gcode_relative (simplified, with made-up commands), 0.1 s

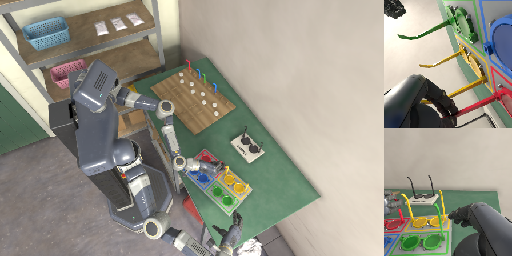R 412 -557 117, 8 75 -66, 96 12 24, 96, tips 15 -12 123, 21 106 124, 4 106 125, -13 107 122, -28 104 102. L 521 -284 102, 92 29 -27, -30 95 0, 0, tips 15 -40 124, 24 -53 126, 7 -53 125, -10 -40 60, -21 -40 55. Base. Camera 176 -744 1274, 20 52 -83, 93 -36 0

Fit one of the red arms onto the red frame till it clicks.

T2 G91 G1 X-0.2 Y0.1 Z-2.4
T2 M100 (middle) 0.7 1.1 -0.2
